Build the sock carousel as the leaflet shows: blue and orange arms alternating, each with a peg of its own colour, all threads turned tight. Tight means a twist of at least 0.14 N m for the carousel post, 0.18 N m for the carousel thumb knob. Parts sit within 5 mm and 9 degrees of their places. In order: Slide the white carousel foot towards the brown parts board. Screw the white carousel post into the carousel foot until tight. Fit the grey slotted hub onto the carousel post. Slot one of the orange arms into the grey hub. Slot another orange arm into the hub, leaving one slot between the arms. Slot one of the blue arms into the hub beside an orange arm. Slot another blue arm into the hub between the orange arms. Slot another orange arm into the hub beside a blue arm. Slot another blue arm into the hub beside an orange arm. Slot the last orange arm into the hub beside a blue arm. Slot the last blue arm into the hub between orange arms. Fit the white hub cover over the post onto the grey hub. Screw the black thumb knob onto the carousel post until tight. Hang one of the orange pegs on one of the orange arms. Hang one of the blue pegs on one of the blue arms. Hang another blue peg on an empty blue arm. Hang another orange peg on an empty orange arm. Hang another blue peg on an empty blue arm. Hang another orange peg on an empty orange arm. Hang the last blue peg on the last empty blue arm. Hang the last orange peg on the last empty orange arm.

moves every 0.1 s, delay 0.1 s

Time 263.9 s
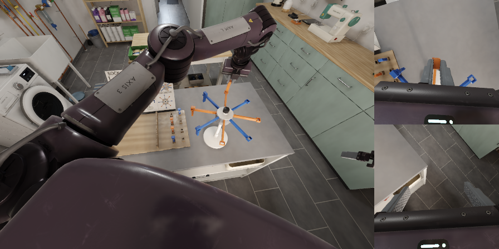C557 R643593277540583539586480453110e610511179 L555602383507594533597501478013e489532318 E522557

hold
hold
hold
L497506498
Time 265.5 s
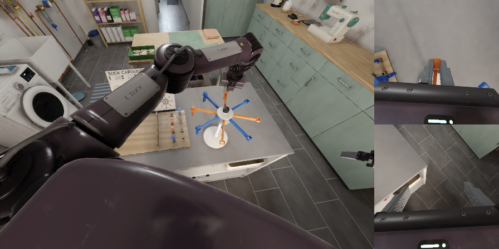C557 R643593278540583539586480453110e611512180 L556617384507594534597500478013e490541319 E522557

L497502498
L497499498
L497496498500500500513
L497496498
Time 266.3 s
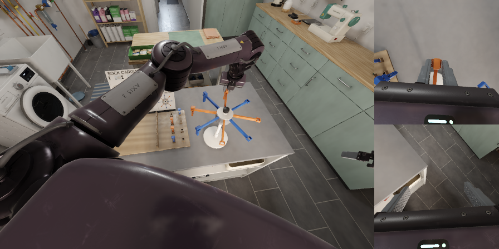C557 R643593277540583539586480453110e610511179 L555616383507594534597501478026e489539319 E522557

hold
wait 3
L496499497
hold
L496499498
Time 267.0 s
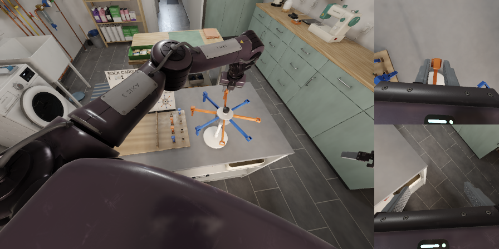C557 R643593277540583539586480453110e610511179 L555616382507594534597501478026e488539320 E522557

hold
hold
L497492499
L495484501499502500503
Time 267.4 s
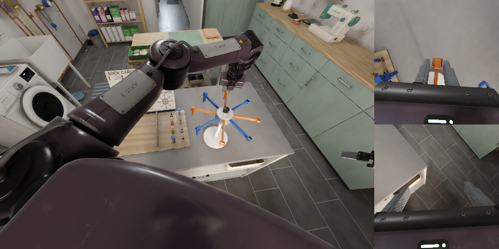C557 R643593277540583539586480453110e610511179 L555616382507594534597501478026e488539320 E522557

L485483511499506500500
L473489521499510499500
L462501527498516499500e468496515
L455512528498520499500e461501516
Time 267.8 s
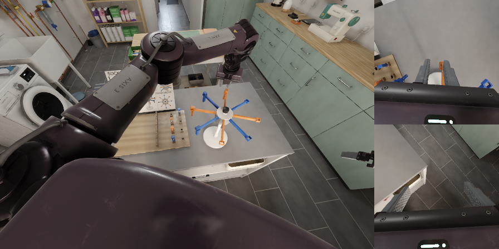C557 R643593277540583539586480453110e610511179 L549610388510594532595500469026e481536323 E522557

L451523520499524498500e450507517
L450530509500527497500e445509514
L450533500501529496500
L451533494502529495500
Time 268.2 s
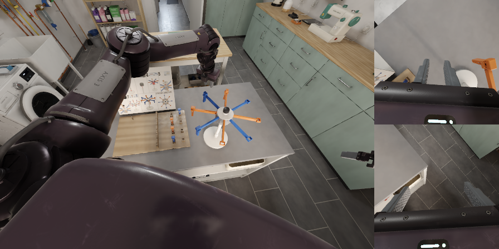C557 R643593277540583539586480453110e610511178 L529619397523594524578497438029e459537330 E522557

L450535490503529495500
L451536488504528495500
L452536488504525494500
L453535488504522494500
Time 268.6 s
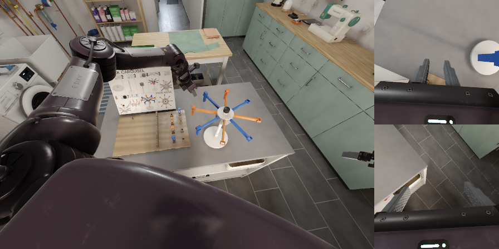C557 R643593277540583539586480453110e610511178 L508635394538591514543496410029e435542330 E522557

L458530489504517495500e476512493
L466524491503512496500e485509494
L476516493502507498500e491508496
L485510495501504499500e496505497
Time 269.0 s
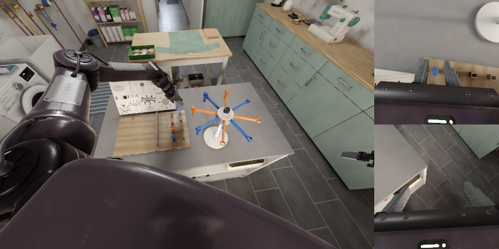C557 R644593277540583539586480453110e611512178 L490649389548587508518499402029e423548326 E522557

L494503497
hold
L500499499
hold
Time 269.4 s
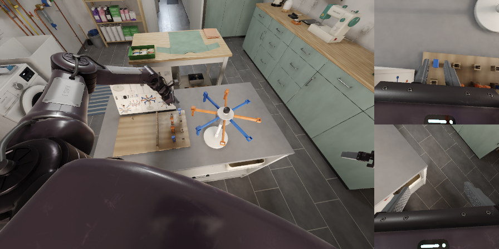C557 R644593277540583539586480453110e611512179 L486651388549587507514500401029e421549326 E522557

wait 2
L500500499
L501500499
L501499499
hold
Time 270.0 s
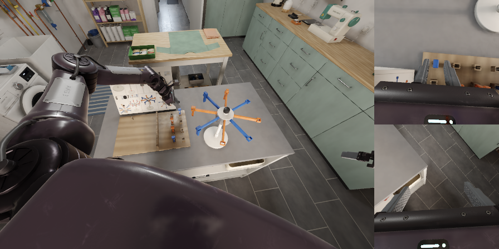C557 R644593277540583539586480453110e611511179 L487652389549587507514499401029e421549326 E522557

hold
L499507499
L499515499
L499520499
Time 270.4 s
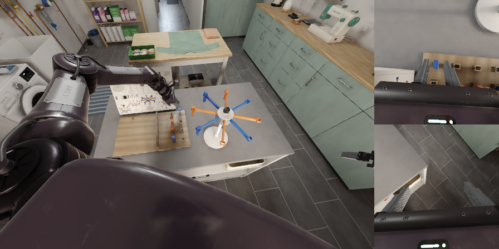C557 R644593277540583539586480453110e611512179 L487654389549587506514499401029e422551326 E522557

L500521500
L500516499501500500500
L499508499501500500471
L499503499
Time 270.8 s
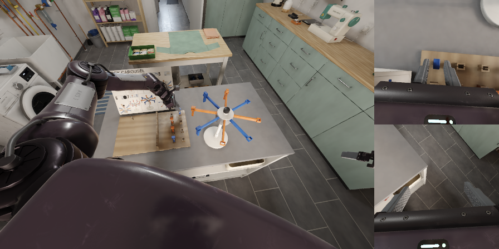C557 R644593277540583539586480453110e611511178 L487662388549587507514500401029e425556326 E522557

L499501499
hold
hold
hold
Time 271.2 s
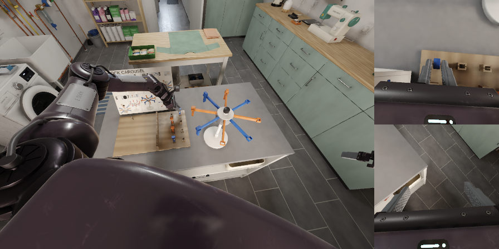C557 R644593277540583539586480453110e611511179 L487663389549587507514500401014e425556326 E522557

hold
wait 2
L499490499
L500479498
L504465495500499500500
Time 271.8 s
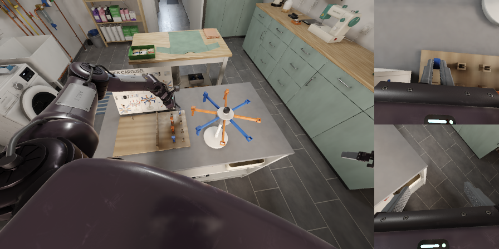C557 R644593277540583539586480453110e611511178 L487660389549587507514500401013e423554326 E522557

L509456489500498500500e486474498
L515449483500497500500e484472495
L520446479499496500500e484474495
L523445478499495500500e489477494
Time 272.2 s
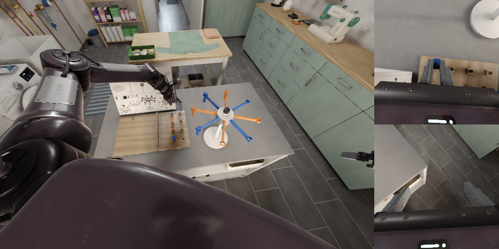C557 R644593277540583539586480453110e611512178 L491644384549587509517501401013e417545324 E522557

L525446478500495501500e495479496
L528447479500494501500e499482498
L530449480499493500500e504482500
L534452481499494500500e514481504
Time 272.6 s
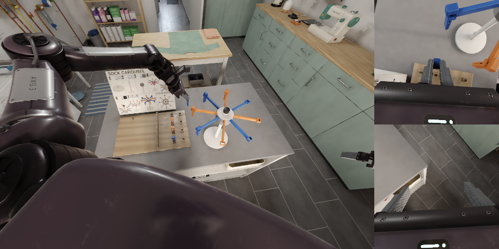C557 R644593277540583539586480453110e611512179 L504617374547587514527500404013e413533322 E522557

L539454483500494500500e521481507
L546461485500493500500e533483511
L552468488500493500500e541483512
L557477492500493500500e550487512
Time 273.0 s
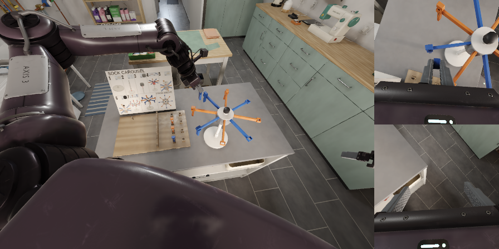C557 R644593277540583539586480453110e611512179 L523598367545587518537500407013e426525326 E522557

L560485494501493499500e556491510
L560494495501494499500
L561499497500494499500
L560504499500494499500
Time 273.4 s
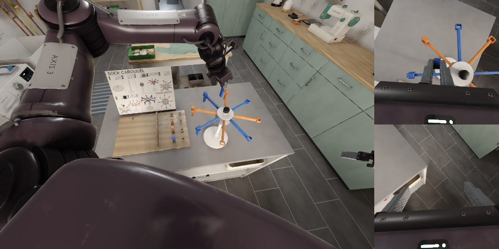C557 R643593277540583539586480453110e611512179 L546593365544587522545500411013e444522328 E522557

L557507499501495499500e564506492
L550509499501496499500
L540509499
L526507500501499499500
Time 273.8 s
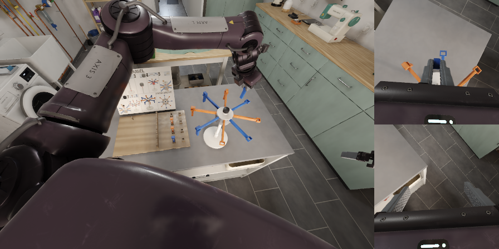C557 R643593277540583539586480453110e610511179 L572596365542587526552500415013e471525325 E522557

L514504500
L504501500
L499500500500499500500
hold
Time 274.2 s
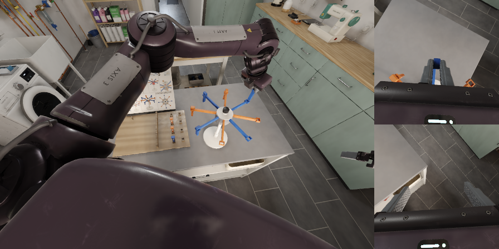C557 R643593277540583539586480453110e610511179 L581598365542587527553500415013e480528322 E522557

L498499499500500500500
hold
L498499499
L497499499
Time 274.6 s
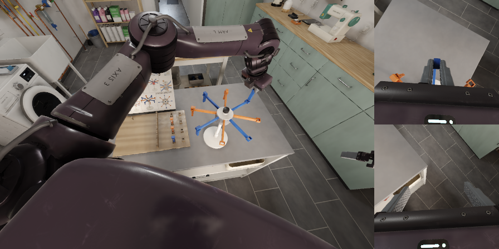C557 R643593277540583539586480453110e610511179 L581598365542587527553500415013e481528322 E522557

L496499500
hold
hold
hold
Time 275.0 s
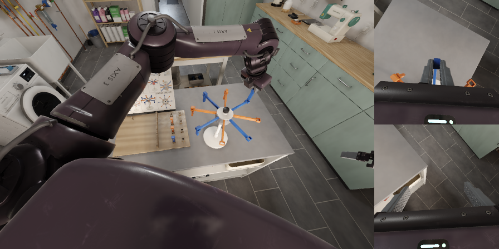C557 R643593277540583539586480453110e610511179 L581598365542587527553500415013e480528322 E522557

L498503499
L498507499
L498510499
L498510499
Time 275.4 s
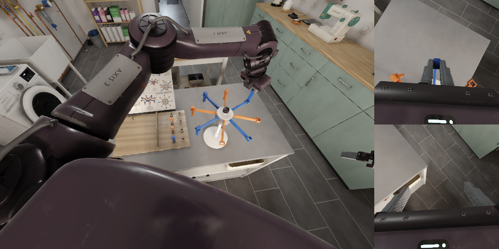C557 R643593277540583539586480453110e610512179 L581600365542587527553500415013e480529323 E522557

L498506499
hold
hold
hold
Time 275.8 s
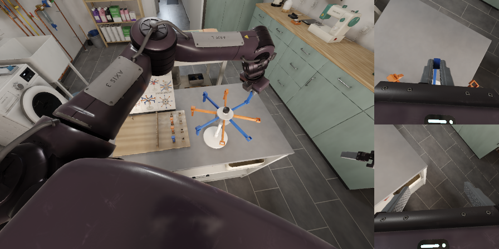C557 R643593277540583539586480453110e610512179 L581602365543586527553500415013e480531323 E522557

L498506499
L498510499
L498517499
L499523499
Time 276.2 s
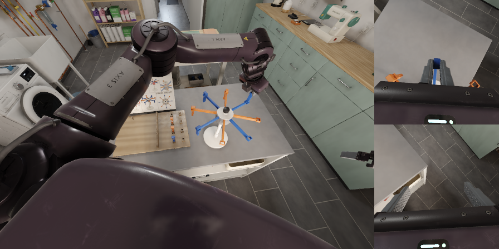C557 R643593277540583539586480453110e611512180 L581604366543586527554500416013e481531323 E522557

L499527500e508511498
L499529500e508513498
L499526500
L498522499
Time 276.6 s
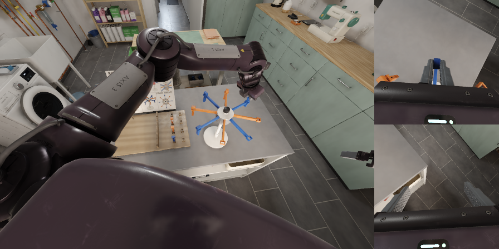C557 R643593277540583539586480453110e611512180 L581614366543586527554500416013e482536324 E522557

L498518499
L499515499
L499511499
hold
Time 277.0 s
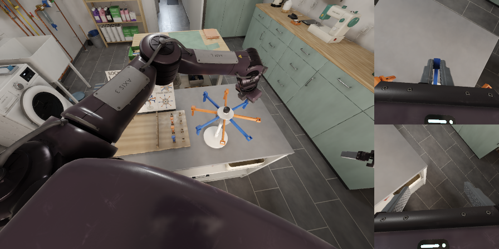C557 R643593278540583539586480453110e611512180 L581617366543586527554500416013e483538324 E522557

L498506499
L498503499
L498499498
L498496498500500501513
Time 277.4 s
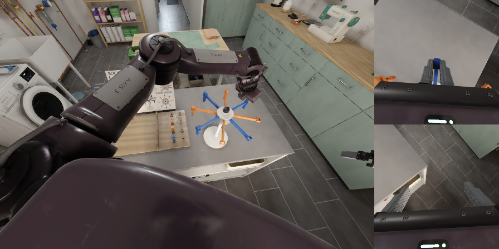C557 R643593277540583539586480453110e611512179 L581616365542587527553500415013e482537323 E522557

L498496498500500500500
hold
hold
hold
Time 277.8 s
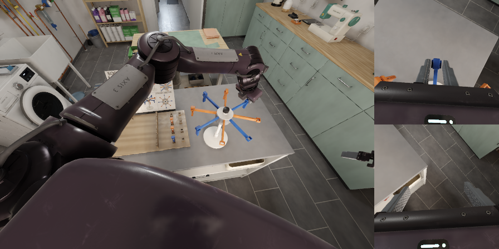C557 R643593277540583539586480453110e610511179 L580615365542587527553500415026e481537323 E522557

hold
hold
hold
L493492499
L485485500500501501503
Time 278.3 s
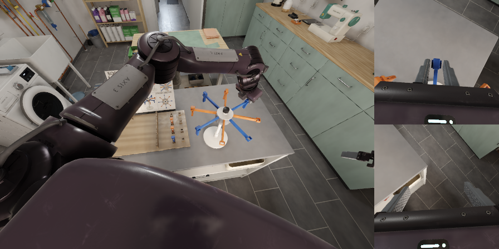C557 R643593277540583539586480453110e610511179 L580615365542587527553500415026e481537323 E522557

L465484501499502503500e475483508
L445488501498503505500
L433491503498504507500
L429495502498505508500
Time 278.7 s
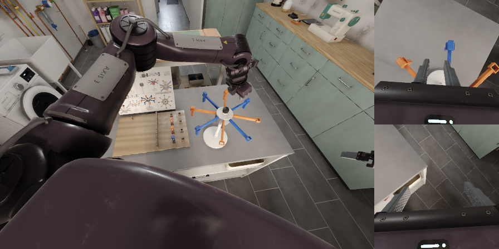C557 R643593277540583539586480453110e610511179 L563609366538589524550502414029e468530327 E522557

L429498502497506509500e456488503
L428502502496507510500e460490500
L429507501496508511500e463494498
L429512501496509511500e465496496
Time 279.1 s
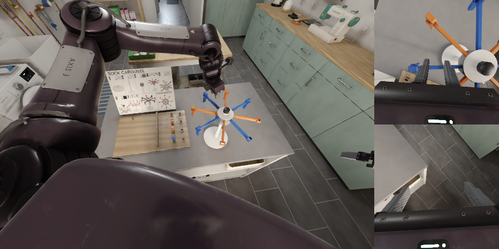C557 R643593277540583539586480453110e611512179 L528610367526595516540505408029e443525329 E522557

L431519501496509510500e469500496
L433527501496508510500e475505497
L438536502496508510500e483510499
L445544501496508509500e491514501
